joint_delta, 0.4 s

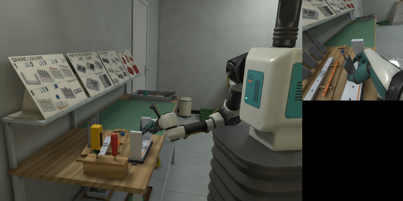R joints -23 38 108 -26 -74 151, 355 -529 118, 71 -27 -66, -33 -94 3, 26, tips 14 18 124, 14 74 125, 7 45 63, -10 43 55, -22 42 51. Torso joints 449. Base. Camera 485 649 580, -14 -96 -23, -99 14 2

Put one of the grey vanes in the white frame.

R502493490493509501485t501517497i502482496m500500500r500500500l500500500 B500500500
